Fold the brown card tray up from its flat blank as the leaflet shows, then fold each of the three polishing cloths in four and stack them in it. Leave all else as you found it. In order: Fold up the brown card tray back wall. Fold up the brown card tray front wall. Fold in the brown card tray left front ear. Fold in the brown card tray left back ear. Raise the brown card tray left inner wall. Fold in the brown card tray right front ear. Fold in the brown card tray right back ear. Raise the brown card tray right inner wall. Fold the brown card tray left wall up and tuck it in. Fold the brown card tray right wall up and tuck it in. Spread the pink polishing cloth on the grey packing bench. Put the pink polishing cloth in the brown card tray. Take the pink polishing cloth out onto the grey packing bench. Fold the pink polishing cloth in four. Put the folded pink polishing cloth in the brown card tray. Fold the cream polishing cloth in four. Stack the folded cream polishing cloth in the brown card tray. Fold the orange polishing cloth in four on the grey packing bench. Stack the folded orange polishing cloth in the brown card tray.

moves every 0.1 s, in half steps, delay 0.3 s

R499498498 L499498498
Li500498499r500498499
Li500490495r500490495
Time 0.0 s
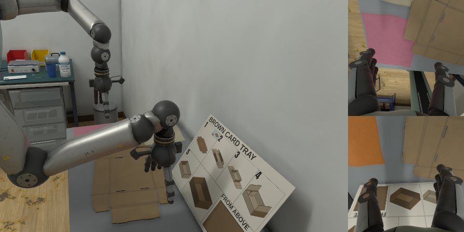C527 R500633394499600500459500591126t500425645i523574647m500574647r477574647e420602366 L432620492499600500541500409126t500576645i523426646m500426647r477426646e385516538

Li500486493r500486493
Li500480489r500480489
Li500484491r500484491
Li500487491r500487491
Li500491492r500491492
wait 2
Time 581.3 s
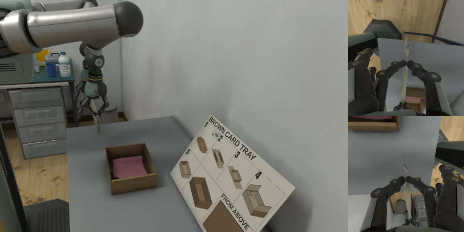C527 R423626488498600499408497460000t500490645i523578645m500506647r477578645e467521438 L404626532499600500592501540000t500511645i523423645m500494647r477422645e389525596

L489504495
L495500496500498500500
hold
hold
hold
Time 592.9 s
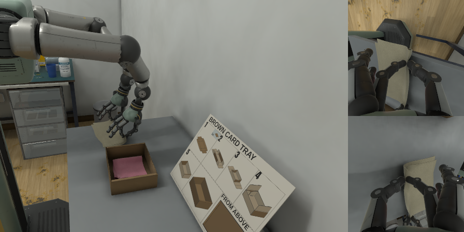C527 R453660502466593485418463456000t500490645i523578645m500506647r477578645e463547454 L429660543467593486582536544000t500511645i523423645m500494647r477422645e402548584

hold
hold
R501498498
hold
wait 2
R480478490502500492500 L482480491505500491500
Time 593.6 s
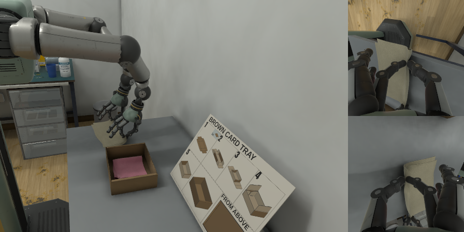C527 R453660502467593485418464456000t500490645i523578645m500506647r477578645e463547454 L429660543467593486582536544000t500511645i523423645m500494647r477422645e402548584

R461458483507500483500 L465460484507500483500
R456452479507500481500e518460457 L459456482507500481500
R460460481506500485500e510466470 L461462483506500485500
R465466484506502487500 L465466484506500487500
R467470485505502489500 L468468487505500489500
R465468484505502491500 L467470485505502489500e489478511
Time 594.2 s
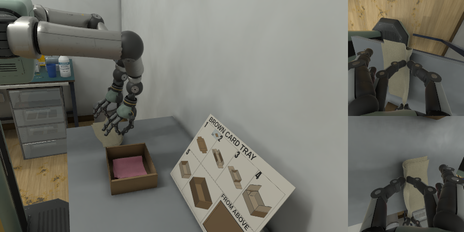C527 R445652499478597490414476455000t500490645i523578645m500506647r477578645e466539445 L422653540479597490586523545000t500511645i523423645m500494647r477422645e395543592

R461468483505500491500 L463470484505502489500
R460468481505500489500 L461468485505502491500
R459470482505502489500 L460470487505502491500
R462472487503502490500 L463472490504502493500
R465476492502502494500 L467476493502502494500
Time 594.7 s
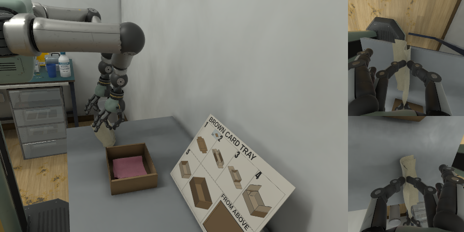C527 R436644495488599494412487455000t500490645i523578645m500506647r477578645e467533440 L413644536489599495588512545000t500511645i523423645m500494647r477422645e391537596

R464478494502502494500 L468478495502502494500
R466480495502502494500 L470478496504502495500
R471484498501500496500 L475484499504500495500
R481490501501500496500 L482490503
R484494504 L486494505501500498500
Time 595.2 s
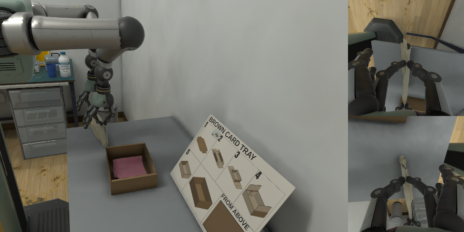C527 R427637493495600497410495456000t500490645i523578645m500506647r477578645e467530442 L404638535496600498590504544000t500511645i523423645m500494647r477422645e388534598

R486496505502500499500 L488496505
R492502498 L492502500
R498508493 L498508493
R501512490 L501512488
R501510490 L501510488
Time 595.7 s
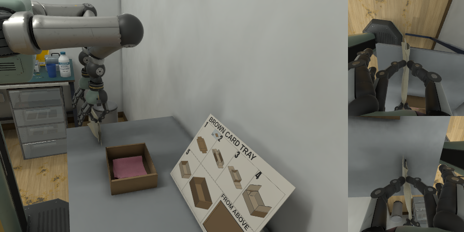C527 R423636494497600498410497456000t500490645i523578645m500506647r477578645e466530445 L401637536498600499590502544000t500511645i523423645m500494647r477422645e385534600

R500506492 L500506494501500498500
hold
hold
hold
hold
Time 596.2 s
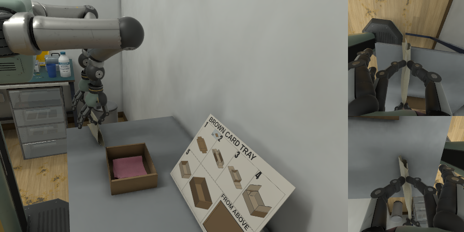C527 R423639492497600499410497456000t500490645i523578645m500506647r477578645e466531444 L402639534498600499590502544000t500511645i523423645m500494647r477422645e387536599

hold
hold
hold
hold
hold
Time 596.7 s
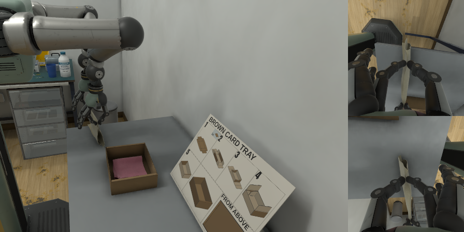C527 R423638492497600499410497456000t500490645i523578645m500506647r477578645e466531444 L401639535498600499590502544000t500511645i523423645m500494647r477422645e387536599

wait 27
R490486493501502498500 L493492494502502501500
R480474488501504498500e497480503 L490486491502504501500
R478480488e497484503 L488488490502504501500e510488494
R480492488500502500500e499496502 L486494490e508492494
R482498489e499502502 L488498490e507498498
R484502489500502500500 L488502490
R491506493 L491506493500502500500
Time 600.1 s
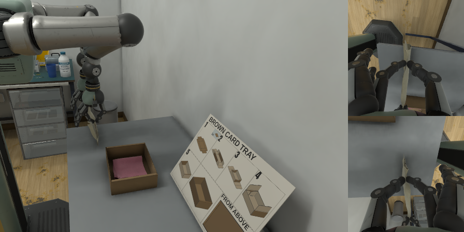C527 R420635490498600499409498458000t500490645i523578645m500506647r477578645e466529445 L400637533498600500591502542000t500511645i523423645m500494647r477422645e389534597

R501510498 L497508497
R504514501 L500508500
R508516502 L502510501
R518520509499498502500 L515514506499498502500
R527526514499498504500 L526520511499498504500
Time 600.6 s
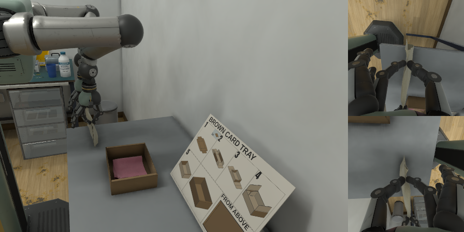C527 R418637489498600499409498459000t500490645i523578645m500506647r477578645e466531445 L398639532498600500591502541000t500511645i523423645m500494647r477422645e390536596

R531524515498498506500 L530520512497498503500
R530518512498500506500 L528516512496498505500
R528514512498500506500 L526512511496498505500
R526514511498498506500 L524512511498498506500
R528516512496498507500 L524514511498498508500
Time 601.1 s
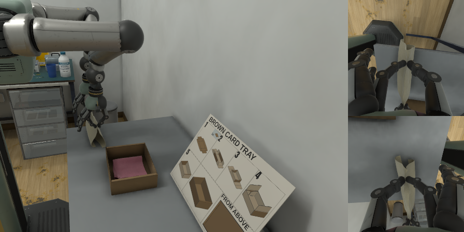C527 R425643492495600498410494458000t500490645i523578645m500506647r477578645e467535443 L403644535495600499590505542000t500511645i523423645m500494647r477422645e389538598

R528516512496498507500 L526516509496498507500
R530516512498498508500 L526518509496498507500
R529518514498498508500 L526518511496498507500
R528520512497498510500 L526518511497498510500
R526520511495498509500 L525520509497498510500
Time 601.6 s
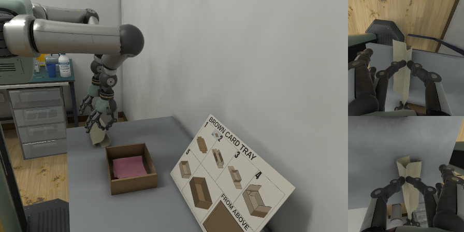C527 R432647496488599494411487457000t500490645i523578645m500506647r477578645e467537442 L411648538489599495589512544000t500511645i523423645m500494647r477422645e389541597

R526520509495498509500e494512521 L523522508495500509500e519508484
R524522511495500509500e494514523 L522522510495500509500
R520520510497500510500e493512517 L521516508495498509500
R517516507497500510500 L515514506495498509500
R517514507498498508500 L515514506498500508500
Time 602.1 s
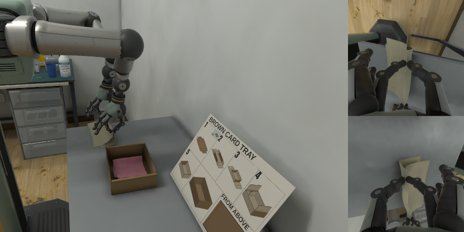C527 R440653499479597490413477456000t500490645i523578645m500506647r477578645e466541446 L417654541480598492587522544000t500511645i523423645m500494647r477422645e393543593

R515514506496498507500 L513516506498500508500
R513512506496498507500 L510514503498498508500
R511512505498500506500 L508510502498498506500
R510510503498500506500 L508510502498498506500
R508508502498498506500 L508508502498500506500
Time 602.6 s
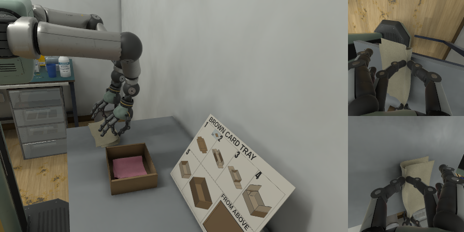C527 R445658501471595487416468456000t500490645i523578645m500506647r477578645e464544451 L422658543471595488584531544000t500511645i523423645m500494647r477422645e397546589

R504504501 L504504501499500504500
hold
hold
hold
hold
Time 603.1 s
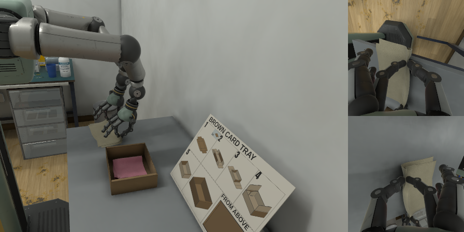C527 R447660502467593485418464456000t500490645i523578645m500506647r477578645e463546454 L424661544467593486582536544000t500511645i523423645m500494647r477422645e399548587

hold
R506502502 L501502498
R509504505 L500504500
R509502505t500502499i500507497m500494497r500507497 L502502501t500497498i500493497m500506496r500494497
R506500502t500493500i500517491m500506499r500517491 L504500501t500506500i500486493m500494499r500484491
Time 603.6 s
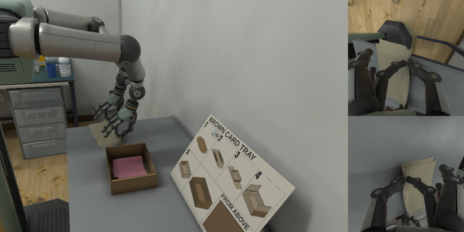C527 R448661503467593485418464456000t500490645i523578645m500506647r477578645e463546454 L424661544467593486582535544000t500511645i523423645m500494647r477422645e399548587

R506498502t500488500i500519489m500515500r500519489 L504498501t500512500i500482489m500486499r500483490
R506498502t500487500i500518487m500516500r500518487 L504498501t500513501m500484500r500487491
R504498501i500511491m500512501r500511491 L504498501i500487491m500488501r500488491
R504498501t500495500i500504496r500504496 L504498501t500505500i500492494
R506498502i500504496r500504496 L504498501i500494496
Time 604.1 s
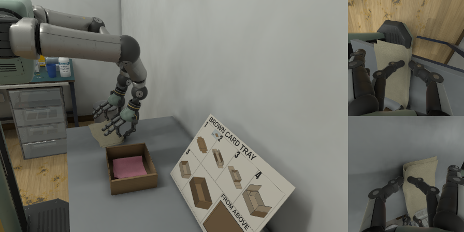C527 R450661504467593485418464456018t500481645i523596635m500517646r477596635e462547455 L425661544467593486582536544017t500519645i523407636m500484646r477406636e399548586

R506496500t500498500m500502500 L504496501i500497498m500499500r500497498
R502486499501500498500t500497500i500504496m500503500r500502498 L504486501501500498500t500503500m500497500
R502474501502500494500 L504474499502500494500
R502466501502500494500 L502466499504500493500
R501464498504500493500t500498500m500502500 L500464500504500493500
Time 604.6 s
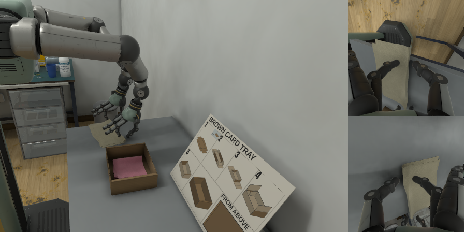C527 R451659504468594486417465456031t500475645i523598633m500524647r477597634e462546456 L427660545468594486583535545030t500525645i523398630m500477647r477397629e400548586

R495458496505500489500t500495500i500504496m500505500 L496458501505500489500t500504500m500496500
R491452495506500485500t500494500m500506500 L494452498506500485500t500506500m500494500
R487448494509500484500 L495448496507500483500
R487448494509500484500 L493448496509500484500
R488448492507500483500i500504497r500504497 L493448496509500484500
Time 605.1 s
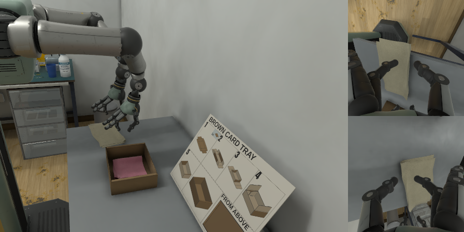C527 R451650504476597489415474455039t500471645i523597634m500528647r477596635e465538450 L427650545477597490585525546038t500528645i523399630m500473647r477398630e395541592

R490452493506500485500 L495452496506500485500e484464514
R493470496505500491500 L494470498505500491500
Ri500504496r500504496
R499500498r500504496 L499500498
Ri500504497
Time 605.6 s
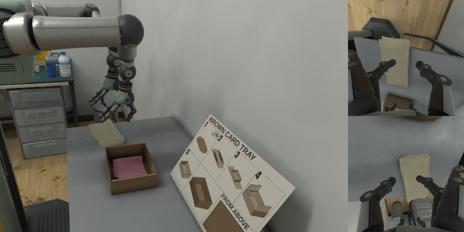C527 R449638503490599495412489453045t500468645i523599632m500531647r477599633e466529443 L426638545491599496588510547044t500532645i523399630m500470647r477398630e390532596

hold
hold
Ri500501499
hold
B500503500
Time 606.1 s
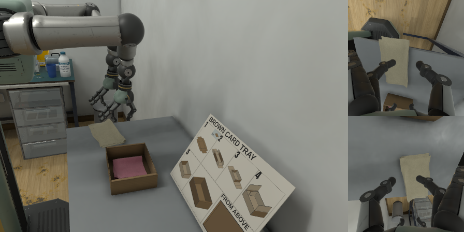C527 R449638503490599495412489453045t500468645i523603629m500531647r477599633e466529443 L426638545490599497588510547044t500532645i523399630m500470647r477398630e391532596

B500509500
B500518500
B500528500
B499538500
R494498507 B499546500
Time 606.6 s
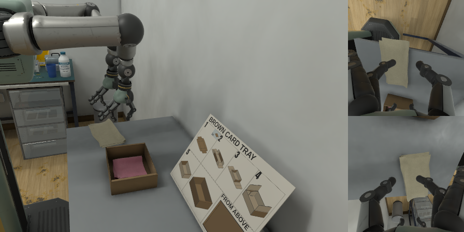C527 R447638507490599496412489453045t500468645i523602629m500531647r477599633e465529447 L424638549490599497588510547044t500532645i523399630m500470647r477398630e389532599

B499553500
B499558500
B499563500
B499565500
B499568501
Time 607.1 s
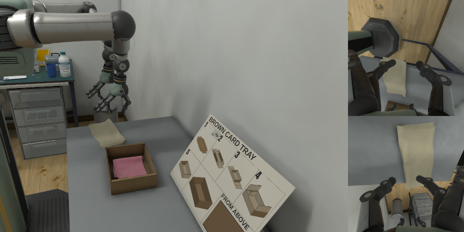C527 R437638530490599495412489453045t500468645i523602629m500531647r477599633e454529470 L414638571490599497588510547044t500532645i523399630m500470647r477398630e378532623

B499567500
B499566500
B499563500
B500559501
B500553500
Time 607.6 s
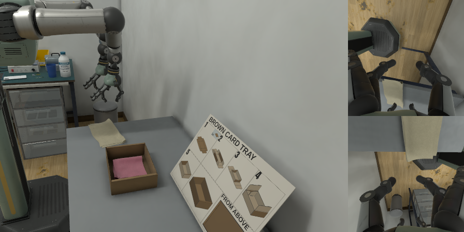C527 R420638566490599495412489453045t500468645i523602629m500531647r477599633e439529503 L397638607490599496588510547044t500532645i523399630m500470647r477398630e363532655

B499546500
B499539500
B500529500
B500519500
B500510500
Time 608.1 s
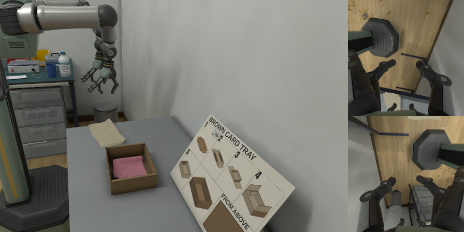C527 R409638590490599495412489453045t500468645i523602629m500531647r477599633e428529527 L386638631490599496588510547044t500532645i523399630m500470647r477398630e352532680

hold
hold
hold
hold
hold
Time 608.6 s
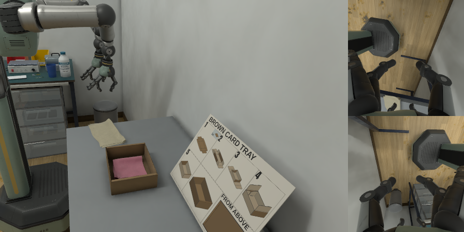C527 R408638592490599495412489453045t500468645i523602629m500531647r477599633e426529532 L385638634490599497588510547044t500532645i523399630m500470647r477398630e350532685

hold
hold
hold
R488500490504514495500t500498500m500502500 L509500490500514494500t500502500m500498500
R476502483506526487500t500494500m500506500 L517500482499526487500t500505500m500495500
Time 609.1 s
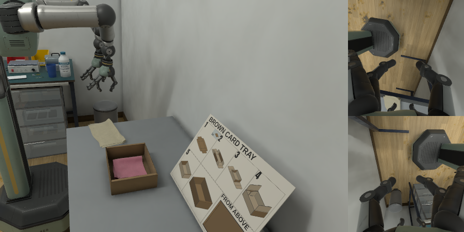C527 R408638593490599495412489453045t500468645i523602629m500531647r477599633e425529532 L385638634490599496588510547044t500532645i523399630m500470647r477398630e350532685

R470502479506530485500t500493500m500507500 L522500479498532483500t500508500m500493500
R472502480508530486500 L522500481498532483500m500494500
R472502480508532486500t500496500 L522502481498530485500
R472502482506532485500 L522502481498530485500
R472504482506532485500 L524502482498532483500t500501500
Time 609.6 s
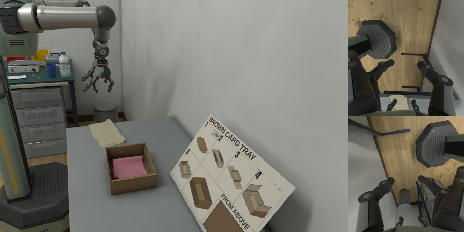C527 R402639589501600502403501475057t500462645i523602629m500537647r477599633e427530528 L391639630501600496597500524057t500538645i523399630m500463647r477398630e351532684

R472504482506530485500 L522502481498532483500
R472504480506530485500 L522502481498530483500
R474504480506530485500 L522502479498530485500
R479510478502530486500e488506542 L520506464496532484500e505506495
R485516473498530485500e482496557 L518512449492532485500e511514491
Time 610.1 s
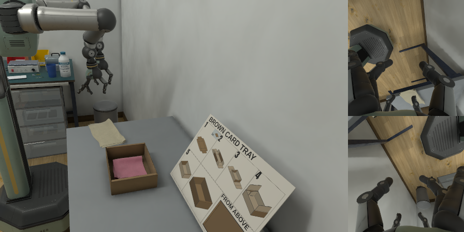C527 R396640584516599505401516505059t500461645i523602629m500538647r477599633e426533531 L397640625514599492599485495059t500539645i523399630m500463647r477398630e351533684

R488518470496530484500e476488566 L516516442489532487500e510522493
R489516472498530483500e470486571 L516518442489530487500e511526491
R489516472497530482500e466492571 L518518443492530485500
R490518470496528484500e462494570 L519516441492532485500
R490518470496528484500e458498569 L519516441489532487500
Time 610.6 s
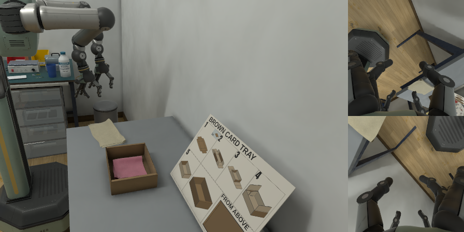C527 R393644578529596499409528529059t500461645i523602629m500538647r477599633e421532547 L402644612522596481592473471059t500539645i523399630m500462647r477398630e353537682

R490518470498530483500e461508560 L517518440489530487500
R489518472498530483500e460518555 L519518441490530485500
R489518472496530484500e456514554 L519518441489530487500
R495520472494526486500e465522542 L514520442489530489500
R501526473491524487500e477534525 L507526444488528490500e507520491
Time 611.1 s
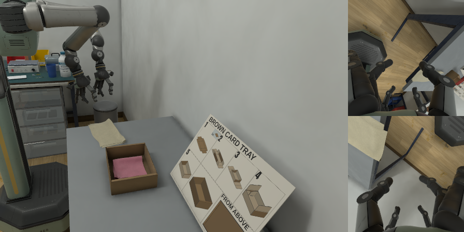C527 R390649569542589485427543553059t500461645i523602629m500538647r477599633e410533565 L408649595526589464573457447059t500539645i523399630m500462647r477398630e357544677

R504528472491524489500 L507526444486528492500e513536477
R503530474491524489500 L507528444486526492500
R503528474491524487500 L507528444486526492500
R503528474489524487500 L507528444486528492500
R504528472489522487500 L507528446488528492500
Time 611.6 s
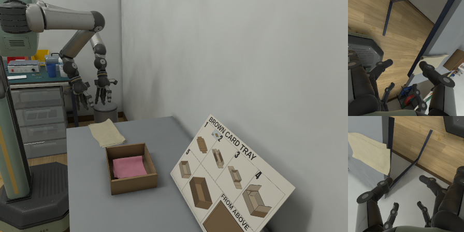C527 R391656563547583470444554563059t500461645i523602629m500538647r477599633e403542572 L411656581522583448556446437059t500539645i523399630m500462647r477398630e361553671

R506528472491522489500 L507528446488526492500
R511524468494516492500 L511522447491518493500
R516518463495510496500 L516516450495510496500
R519516460496508499500 L518514449495508496500
R519514460496508499500 L520514451495506496500
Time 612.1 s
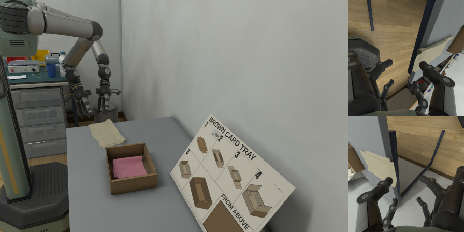C527 R393664554547574453464565567059t500461645i523602629m500538647r477599633e399553573 L413664565513575435536435433059t500539645i523399630m500462647r477398630e366562660

R519516460497508497500 L517514453496506499500
R516514463497506497500e521522470 L516512457497506497500
R511508476498504499500e517516476 L510508472499504498500
Re507506490
hold
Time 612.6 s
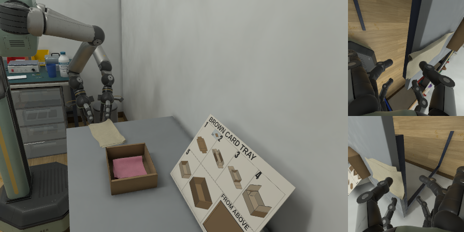C527 R398668544545572447470568567059t500461645i523602629m500538647r477599633e404558567 L418667553510572431530432433059t500539645i523399630m500462647r477398630e369568648

L497498503500500500500
hold
L498500499
hold
hold
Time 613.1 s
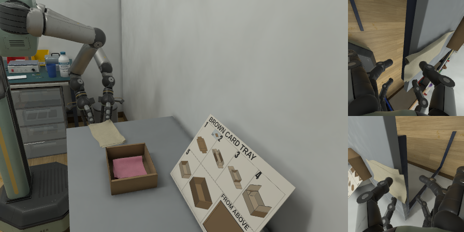C527 R398668544545572447470568567059t500461645i523602629m500538647r477599633e405558566 L418668553510572431530432433059t500539645i523399630m500462647r477398630e370568646

R503496488t500502500m500498500 L503498490t500498500m500502500
R508496479t500503500m500495499r500503497 L508498479t500497499i500499499m500505499
R509496474t500501500m500499500r500504497e519502476 L509500474t500499500m500501500
R509496474t500501500r500502498e520504474 L509500474t500499500i500498498
R509496474r500504496e520502474 L509500475
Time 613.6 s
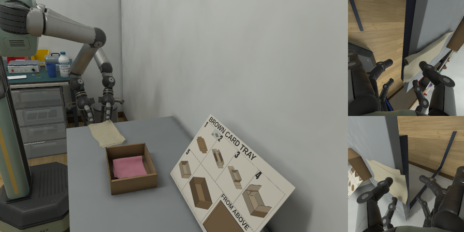C527 R399668541545572447470568567057t500462645i523602629m500536647r477599633e406558565 L419668551510572431530432433057t500538645i523399631m500464647r477398630e370569644

R513496477e520500474 L507498475
R510498478500502500500r500502498e520498474 L509498475
R508498479502502501500t500502500m500498500e517498476 L508496477t500498500i500498498m500502500
R504494487m500497500e510494488 L504494487m500503500
R499490498t500505500i500497503m500491499r500497503 L501490498t500495499i500501500m500509498r500501501
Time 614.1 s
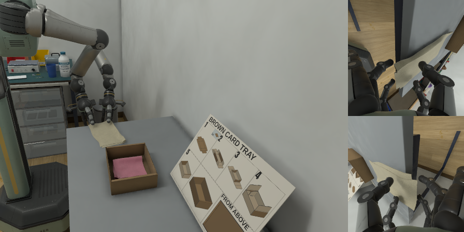C527 R403667534544572447470568567056t500462645i523602629m500536647r477602629e411559558 L423668543510572431530432433056t500538645i523399631m500464647r477398630e372570637

R496488505t500502500i500500499m500498500r500501500 L496488505t500497500i500498498m500503500r500499499
R496488505498500499500t500505500m500496500 L496488507t500495500m500504500
R497488503t500505500i500501499m500498500r500501499e495490511 L495488505t500496501m500502501
R495488503t500503499i500502498m500495499r500499500 L495488503t500498500m500504500r500499499
R495488503501498498500t500501500i500503497m500499500r500501499 L497488503t500494499i500499499m500510498r500501501
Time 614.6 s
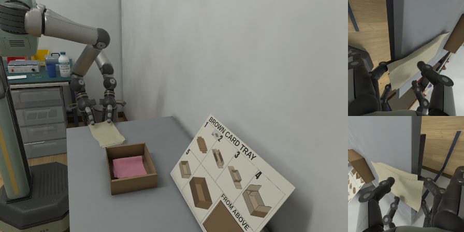C527 R403665534544572447470568567047t500466645i523599632m500531646r477602630e412557557 L423666543510572431530432433046t500533645i523401632m500470646r477399631e372569637

R495490503t500503500i500503497m500497500 L496488505t500498500i500497497m500502500r500498498
R497492503t500504501m500496501 L496490505t500495500m500504500r500498498
R496494505e495492509 L496494505t500496500m500502501
R495498505t500505500m500495500 L495498503t500496500m500504500
R497502503t500505500m500495500 L495500503t500495500m500504500
